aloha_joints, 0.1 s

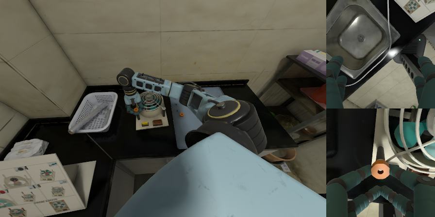R joints 45 41 -44 89 65 -105 154, 485 -244 115, -12 7 -99, -51 -86 0, 19, tips 18 -18 131, 19 18 130, -19 5 126, -19 -5 126. L joints 91 114 -54 136 -62 115 -62, 231 392 369, 0 0 -100, 0 -100 0, 112, tips 19 66 131, 19 -66 131, -19 -66 131, -19 66 131. Torso joints 709. Base. Head -48 51. Camera 103 -56 638, 42 -46 -78, -74 -67 0
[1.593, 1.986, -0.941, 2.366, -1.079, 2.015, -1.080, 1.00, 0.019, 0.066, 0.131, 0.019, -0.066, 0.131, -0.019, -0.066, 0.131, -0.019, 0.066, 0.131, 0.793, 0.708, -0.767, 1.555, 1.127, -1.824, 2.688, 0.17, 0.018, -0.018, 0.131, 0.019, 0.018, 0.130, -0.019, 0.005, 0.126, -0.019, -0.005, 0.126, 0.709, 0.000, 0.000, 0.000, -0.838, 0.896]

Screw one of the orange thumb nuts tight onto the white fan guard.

[1.592, 1.985, -0.941, 2.365, -1.080, 2.015, -1.080, 1.00, 0.019, 0.066, 0.131, 0.019, -0.066, 0.131, -0.019, -0.066, 0.131, -0.019, 0.066, 0.131, 0.780, 0.703, -0.748, 1.557, 1.121, -1.819, 2.787, 0.04, 0.018, 0.003, 0.122, 0.019, -0.014, 0.112, -0.019, -0.011, 0.116, -0.019, 0.011, 0.117, 0.709, 0.000, 0.000, 0.000, -0.837, 0.896]
